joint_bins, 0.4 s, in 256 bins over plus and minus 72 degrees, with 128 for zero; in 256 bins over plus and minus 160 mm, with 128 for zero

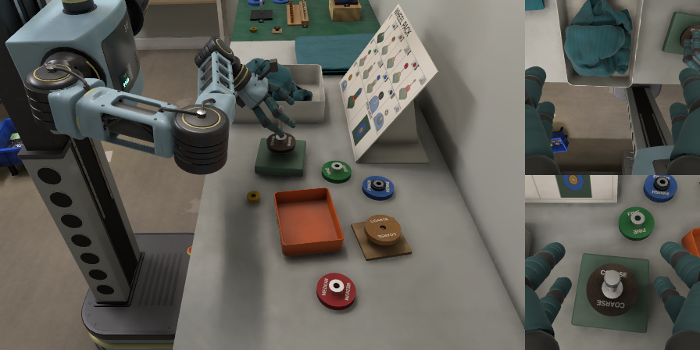R joints 82 23 -90 120 -143 96 5, 481 -16 145, 71 -1 -70, -1 -100 1, 83, tips 19 -49 131, 19 50 131, -19 49 131, -19 -49 131. L joints 147 33 -127 75 -47 103 -59, 479 233 397, 0 0 -100, 0 -100 0, 112, tips 19 66 131, 19 -66 131, -19 -66 131, -19 66 131. Torso joints 649. Base. Camera 456 -877 716, -3 75 -66, 100 1 -3

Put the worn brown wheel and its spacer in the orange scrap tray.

122 127 120 124 118 123 132 189 128 128 128 128 128 128 128 128 128 128 128 128 128 128 128 128 128 128 128 255 128 128 128 128 128 128 128 128 128 128 128 128 128 128 128 128
